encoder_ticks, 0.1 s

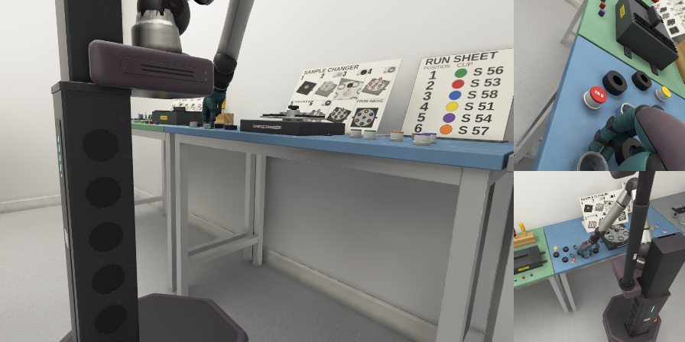R joints 3 47 42 122 -22 -2 -35, 351 301 841, 0 0 -100, 19 98 0, 35, tips 15 21 125, 24 71 126, 7 71 126, -10 40 66, -22 39 59. Torso joints 681. Base. Camera -217 -698 861, 62 77 -17, 78 -62 3
2082,2579,2526,3431,1802,2020,1655,35,15,21,125,24,71,126,7,71,126,-10,40,66,-22,39,59,681,0,0,2048

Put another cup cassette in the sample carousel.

2082,2577,2528,3431,1803,2021,1656,19,16,24,124,24,68,125,7,67,126,-10,40,66,-21,39,59,681,0,0,2048
